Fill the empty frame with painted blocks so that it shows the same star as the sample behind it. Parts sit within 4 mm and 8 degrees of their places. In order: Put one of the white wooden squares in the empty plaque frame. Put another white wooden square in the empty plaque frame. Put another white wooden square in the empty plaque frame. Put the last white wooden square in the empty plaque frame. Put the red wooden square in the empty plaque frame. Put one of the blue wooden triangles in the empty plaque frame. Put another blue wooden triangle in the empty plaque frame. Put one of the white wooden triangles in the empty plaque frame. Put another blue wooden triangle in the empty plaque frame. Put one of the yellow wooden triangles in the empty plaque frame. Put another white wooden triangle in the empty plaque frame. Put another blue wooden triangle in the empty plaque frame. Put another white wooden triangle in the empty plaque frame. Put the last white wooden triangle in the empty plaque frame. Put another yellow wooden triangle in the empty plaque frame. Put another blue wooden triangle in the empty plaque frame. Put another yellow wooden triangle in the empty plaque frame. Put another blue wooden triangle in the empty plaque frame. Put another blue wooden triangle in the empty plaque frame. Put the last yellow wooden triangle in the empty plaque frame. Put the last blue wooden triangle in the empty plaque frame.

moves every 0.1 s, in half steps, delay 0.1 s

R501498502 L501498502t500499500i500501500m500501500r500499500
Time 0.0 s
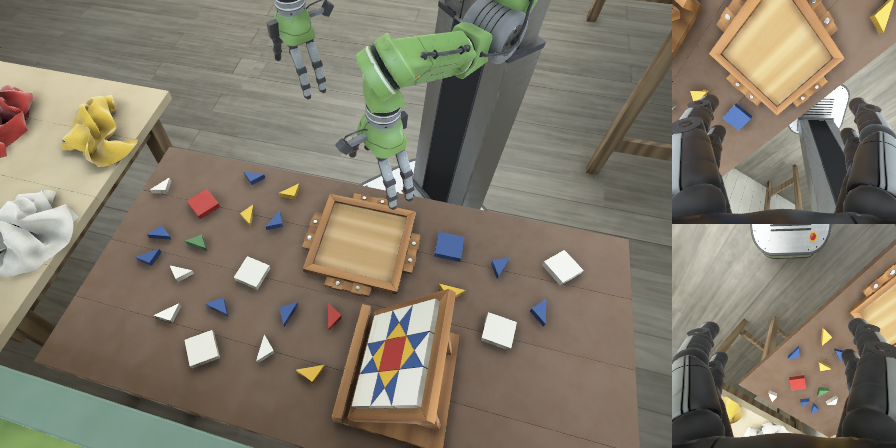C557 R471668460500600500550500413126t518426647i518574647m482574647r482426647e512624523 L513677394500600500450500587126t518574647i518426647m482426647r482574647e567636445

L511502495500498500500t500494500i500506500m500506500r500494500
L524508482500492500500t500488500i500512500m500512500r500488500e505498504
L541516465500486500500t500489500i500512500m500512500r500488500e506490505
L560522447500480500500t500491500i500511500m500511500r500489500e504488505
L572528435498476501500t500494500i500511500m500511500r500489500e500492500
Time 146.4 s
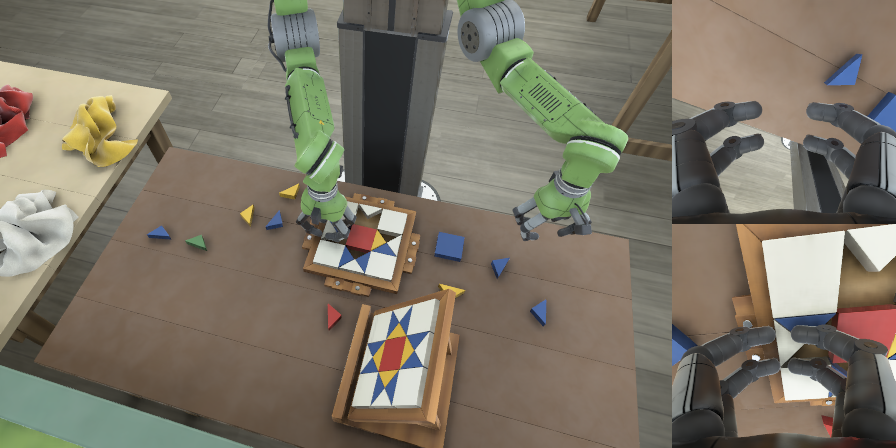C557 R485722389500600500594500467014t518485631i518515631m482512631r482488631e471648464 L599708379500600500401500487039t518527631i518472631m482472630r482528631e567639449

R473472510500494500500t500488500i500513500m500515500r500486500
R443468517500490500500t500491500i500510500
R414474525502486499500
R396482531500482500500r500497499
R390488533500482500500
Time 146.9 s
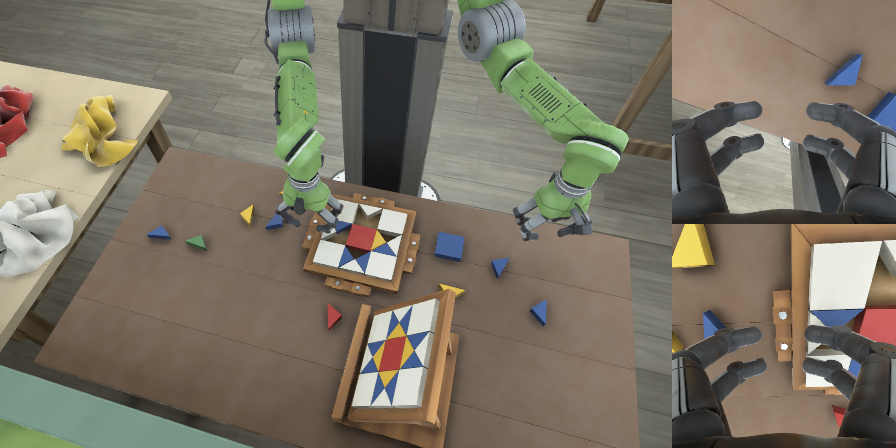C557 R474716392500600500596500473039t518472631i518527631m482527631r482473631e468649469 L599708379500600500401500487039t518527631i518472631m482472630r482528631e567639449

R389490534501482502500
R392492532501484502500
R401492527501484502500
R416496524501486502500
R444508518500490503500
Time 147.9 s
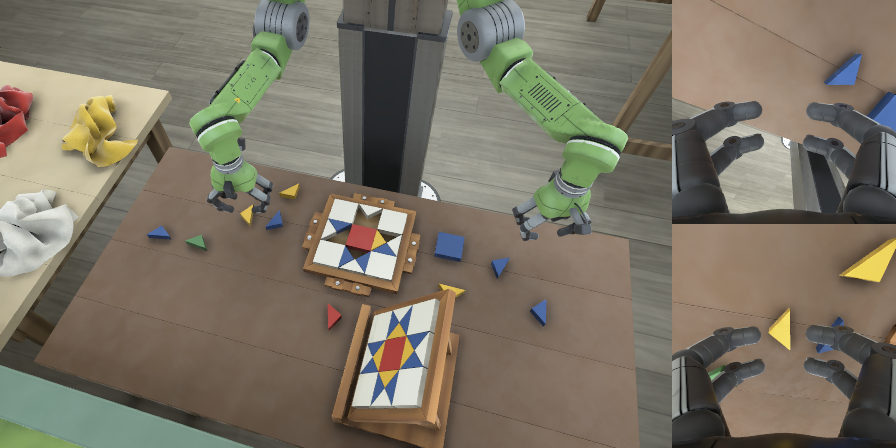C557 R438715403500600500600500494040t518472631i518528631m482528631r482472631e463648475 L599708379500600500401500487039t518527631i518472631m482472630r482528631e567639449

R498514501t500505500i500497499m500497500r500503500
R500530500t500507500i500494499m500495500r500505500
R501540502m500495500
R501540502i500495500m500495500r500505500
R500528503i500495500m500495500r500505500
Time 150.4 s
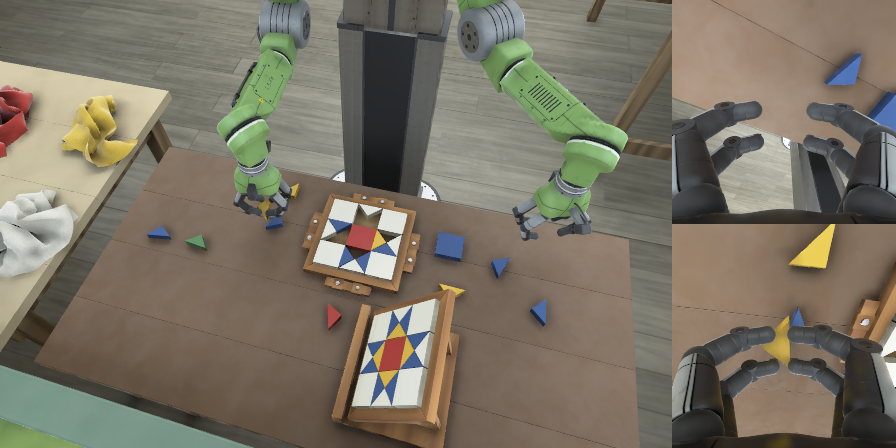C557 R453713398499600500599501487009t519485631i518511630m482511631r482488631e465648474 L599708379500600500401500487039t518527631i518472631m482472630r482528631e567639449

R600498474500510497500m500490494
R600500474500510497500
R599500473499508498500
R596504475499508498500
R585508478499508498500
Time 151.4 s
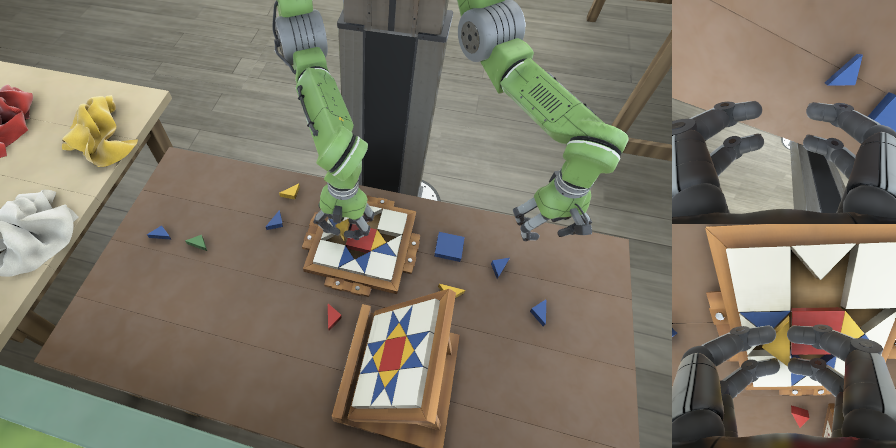C557 R495716386499600501596501473009t519486631i518511630m482511631r482488631e474647460 L599708379500600500401500487039t518527631i518472631m482472630r482528631e567639450

hold
R498500501499500498500
hold
hold
hold
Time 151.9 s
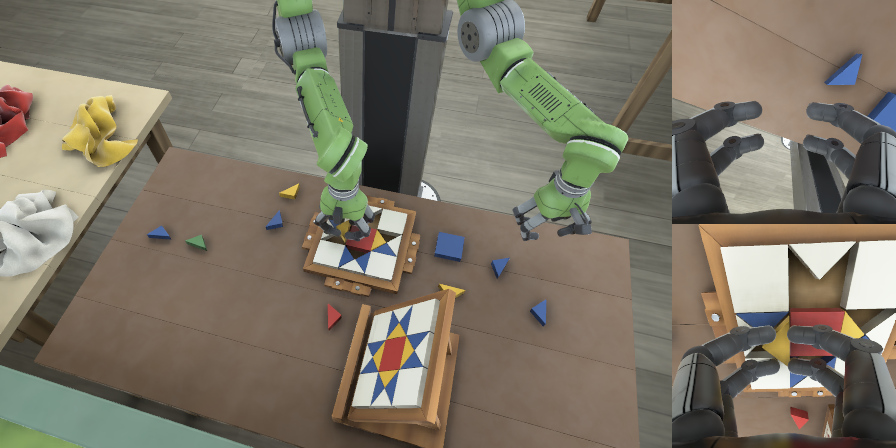C557 R496717386500600500596500473009t519486631i518511630m482511631r482488631e474647460 L599708379500600500401500487039t518527631i518472631m482472630r482528631e567639450

R500502503
R500506503500502500500
R500510503
R500510503
R500510503
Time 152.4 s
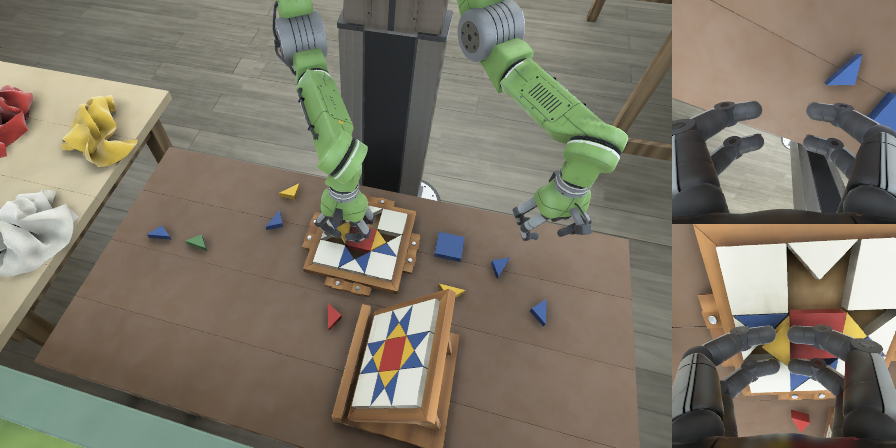C557 R496719386500600500596500472009t519486631i518511630m482511631r482488631e474647460 L599708379500600500401500487039t518527631i518472631m482472630r482528631e567639450

R501508502
R498508501
R498508501
R500506503500498500500
hold
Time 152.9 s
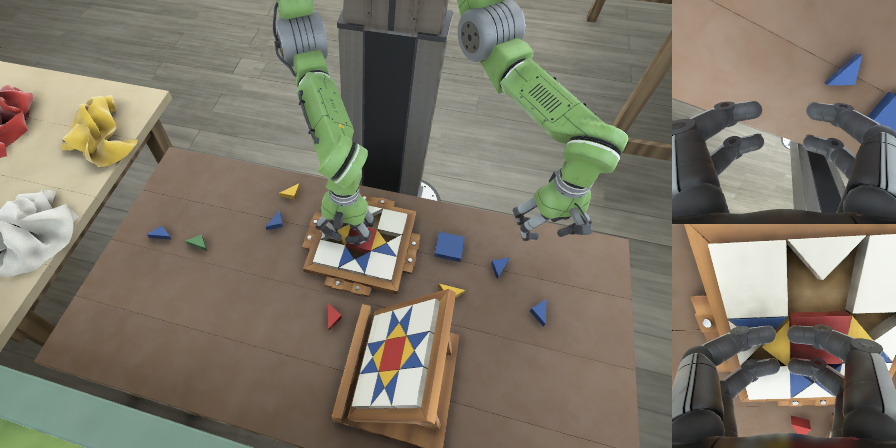C557 R496721386500600500596500472009t519486631i518511630m482511631r482488631e474647460 L599708379500600500401500487039t518527631i518472631m482472630r482528631e567639450

hold
R500500503t500504497i500493496m500493496r500508495
R500502503t500501499i500498499m500497499r500503499
Rt500499500i500501500m500501500r500499500
Rt500498500
R498498501t500497500i500503500m500503500r500497500
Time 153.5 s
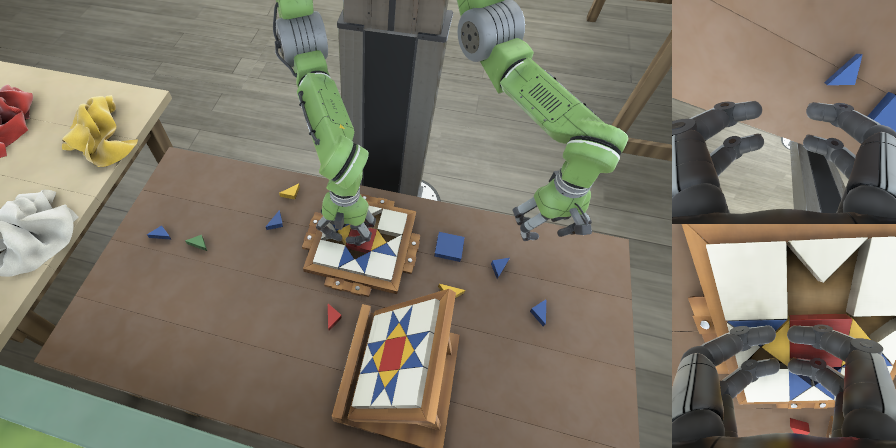C557 R496722386500600500596500473010t519485631i518511630m482511631r482487631e474647459 L599708379500600500401500487039t518527631i518472631m482472630r482528631e567639450

R497496502t500495500i500506500m500507500r500495500
R489484505500502500500t500491500i500511500m500512500r500490500
R477474509500506500500t500488501i500514500m500514500r500487500
R449470515500510500500t500492501
R423474524500514500500
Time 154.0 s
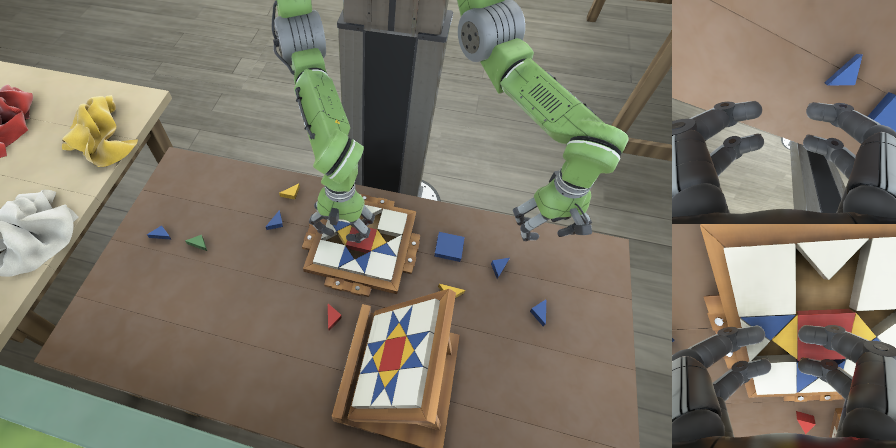C557 R493718387500600500595500470034t519474631i518523631m482524631r482476631e473648461 L599708379500600500401500487039t518527631i518472631m482472630r482528631e567639450

R407482528500518500500
R398488530500518500500t500501499
R398490530501518502500
R401490530501518502500
R413490526500516503500
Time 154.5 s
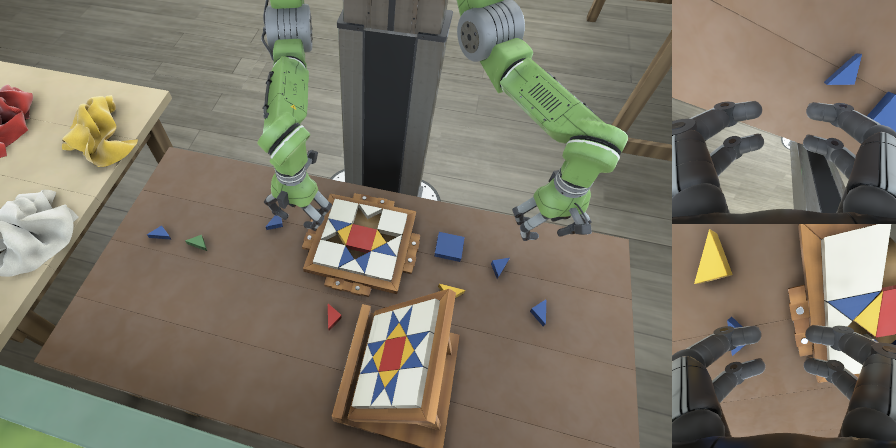C557 R468714394501600500590499456039t519472631i518528631m482528631r482472631e467649471 L599708379500600500401500487039t518527631i518472631m482472630r482528631e567639449

R426496521500514503500
R452508515501510502500
R474516509
R491512504
hold
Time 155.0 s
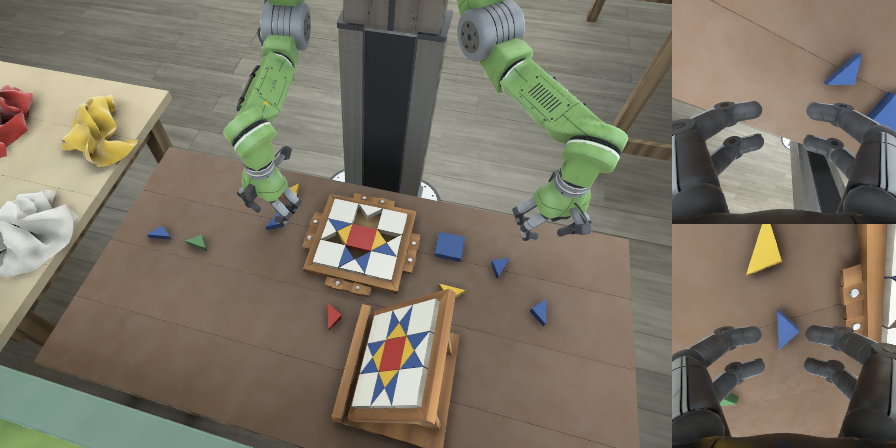C557 R454715398501600500585500448039t519473631i518528631m482528631r482472631e465649474 L599708379500600500401500487039t518527631i518472631m482472630r482528631e567639449

hold
R500514500t500503500i500497500m500497500r500503500
R500530500t500505500i500495500m500495500r500505500
R500540500m500495500r500505500
R500540503i500495500m500495500r500505500
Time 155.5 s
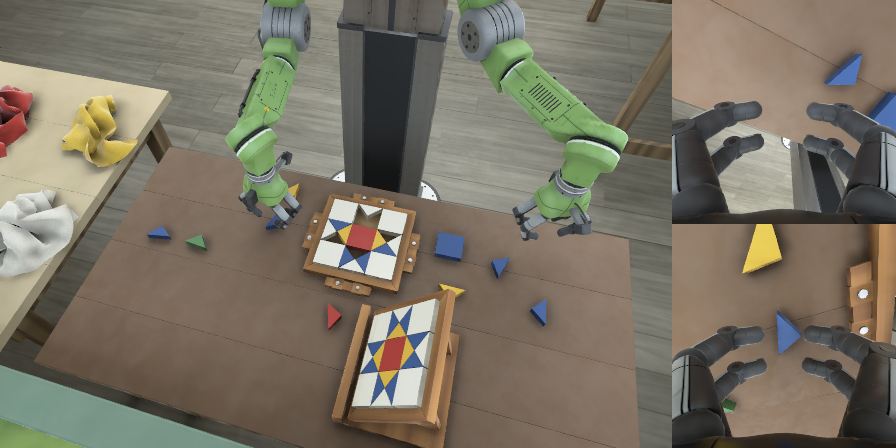C557 R454720398500600501585500448032t519476631i518524631m482525631r482475631e465650474 L599708379500600500401500487039t518527631i518472631m482472630r482528631e567639449

R500526503t500502500i500495500m500495500r500505500
R500514503i500495500m500495500r500505500
Rt500503500i500495500m500495500r500505500
Rt500503500i500495500m500495500r500505500
R500498503t500504500i500495500m500495500r500505500
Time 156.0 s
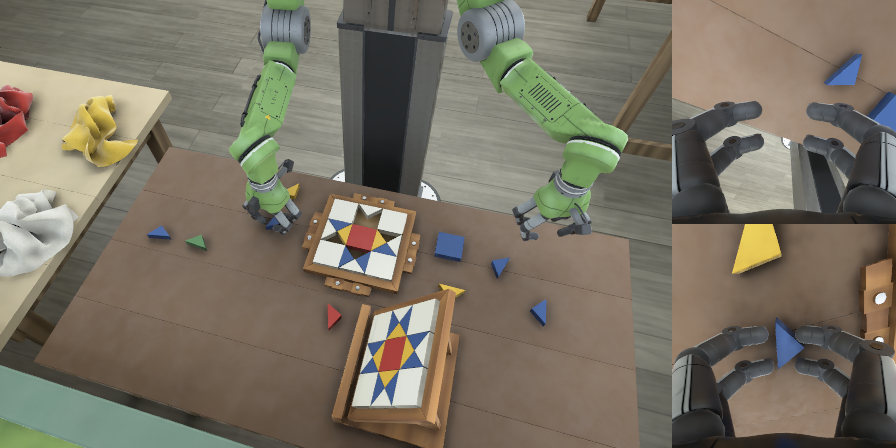C557 R454725398500600500585500448022t519480631i518518631m482518631r482482631e465651473 L599708379500600500401500487039t518527631i518472631m482472630r482528631e567639450

Rt500504500i500495500m500495500r500505500
Rt500504500i500495500m500495500r500505500
Rt500504500i500495500m500495500r500505500
Rt500504500i500495500m500495500r500505500
Rt500500499i500499499m500498499r500502499
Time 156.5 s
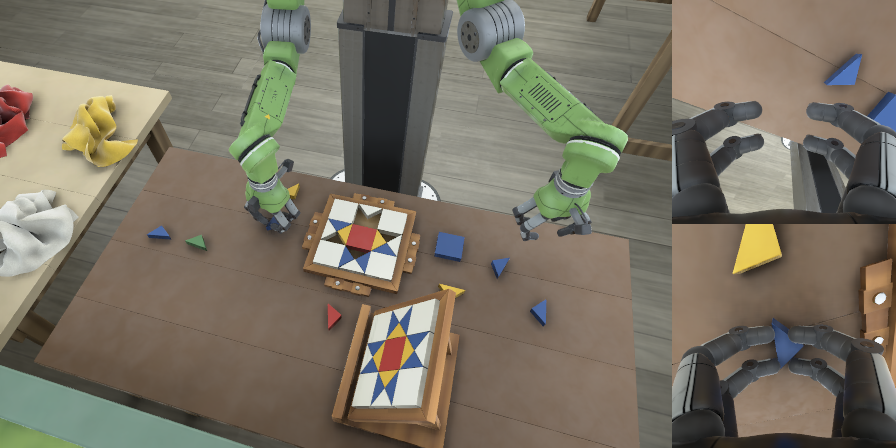C557 R454725398500600500585500448011t519485631i518512631m482512631r482488632e465651473 L599708379500600500401500487039t518527631i518472631m482472630r482528631e567639449

Rt500502497i500495496m500495496r500505496
Rt500505496i500492494m500491494r500509494
Ri500490494m500490493r500511493
Rm500490494
R500496503
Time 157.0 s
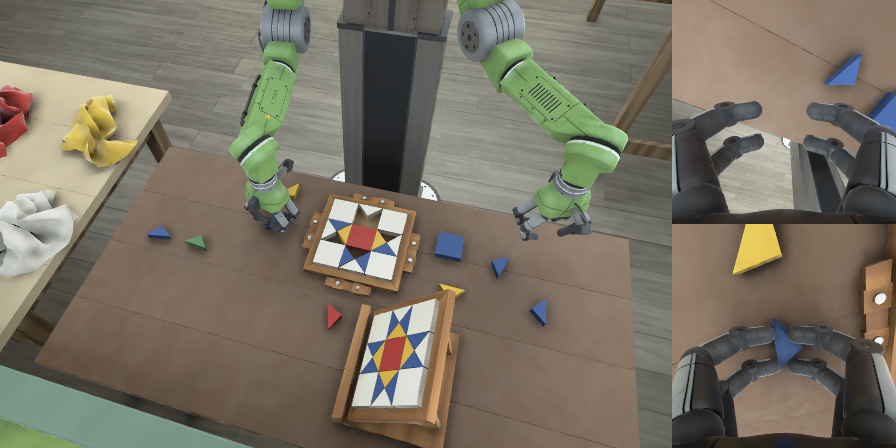C557 R454725398500600500585500448011t519485630i518511630m482511631r482488631e465651473 L599708379500600500401500487039t518527631i518472631m482472630r482528631e567639449

R501480502r500511494
R507464503
R530452503500496500500
R557450503500490500500
R581460503500488500500
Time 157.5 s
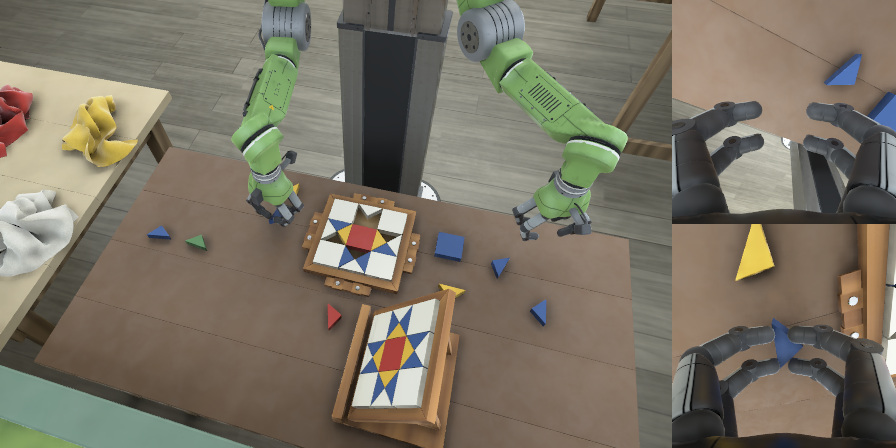C557 R458717398500600500586500450011t519485630i518511630m482511631r482488631e466650475 L599708379500600500401500487039t518527631i518472631m482472630r482528631e567639449

R597476504500488500500
R602490505502490499500
R602498505502490499500
R604500504499488498500
R602502505499488498500
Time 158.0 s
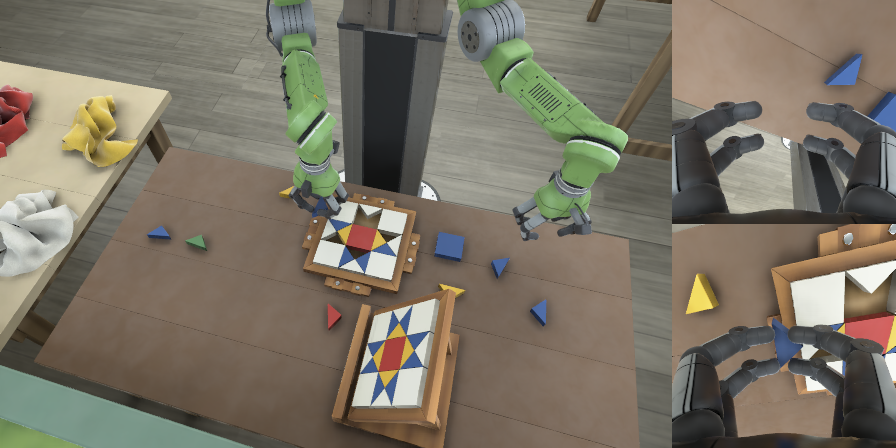C557 R484713399499600500591501459011t519485630i518511630m482511631r482488631e469649475 L599708379500600500401500487039t518527631i518472631m482472630r482528631e567639449

R590506504500490497500
R572514504500492497500
R545518504500494497500
R521520502
R507512503
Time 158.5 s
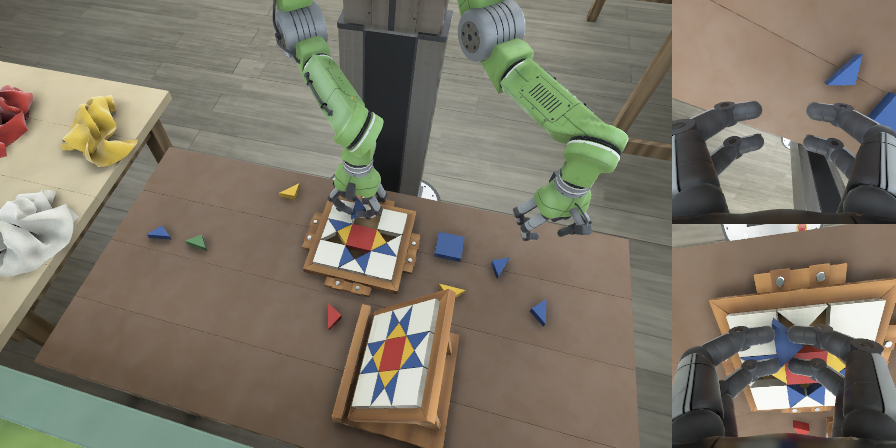C557 R503716400499600500594501466011t519485630i518511630m482511631r482488631e473649470 L599708379500600500401500487039t518527631i518472631m482472630r482528631e567639449

hold
hold
R498500501
hold
R498504501500498500500
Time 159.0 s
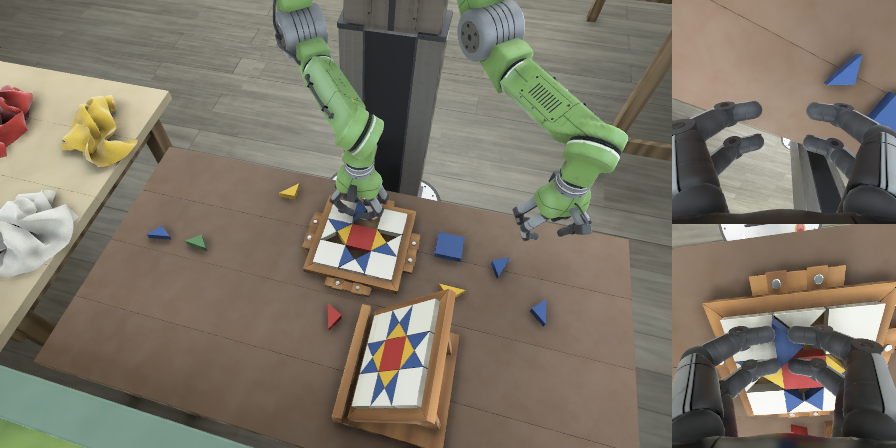C557 R503717400500600500594500466011t519485630i518511630m482511631r482488631e473650470 L599708379500600500401500487039t518527631i518472631m482472630r482528631e567639449

R497506502
R498508504
R500510503
R498510501499498498500
R497510500
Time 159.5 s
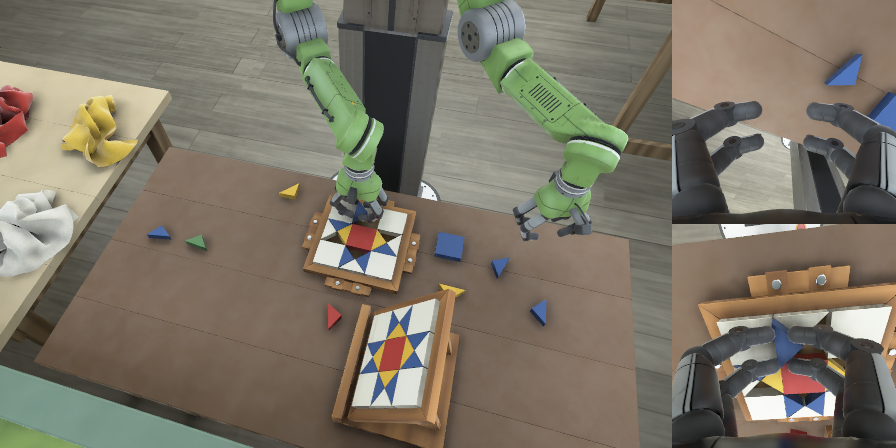C557 R503719400500600501594500467011t519485630i518511630m482511631r482488631e473650470 L599708379500600500401500487039t518527631i518472631m482472630r482528631e567639449

R498510501498498501500
R500508503
R498504504500500500500
R496500505500502500500
hold
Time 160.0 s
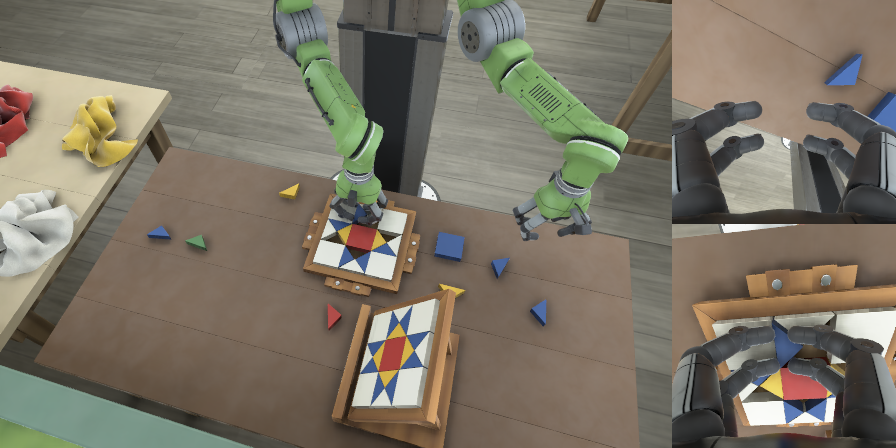C557 R503722400500600500595500468011t519485630i518511630m482511631r482488631e473650470 L599708379500600500401500487039t518527631i518472631m482472630r482528631e567639449

Ri500491495r500512492
hold
hold
Rt500502499i500495498m500495497r500506497
R500502503t500499500i500499500m500499500r500500501
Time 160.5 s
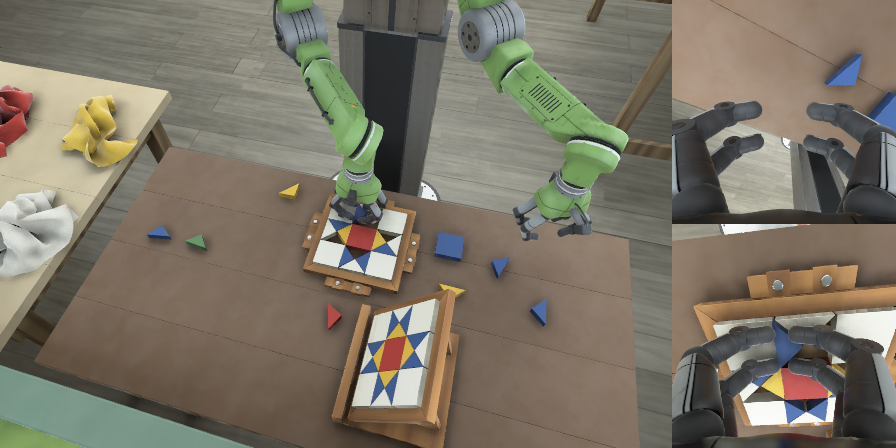C557 R503721400499600500594500467011t519485630i518512630m482512631r482488631e473650470 L599708379500600500401500487039t518527631i518472631m482472630r482528631e567639449

Ri500501500m500501500r500499500
Rt500498500i500502500m500502500r500498500
Rt500497500i500503500m500503500r500497500
R497496502t500497500i500504500m500504500r500496500
R491486504499506498500t500492500i500510500m500510500r500490500
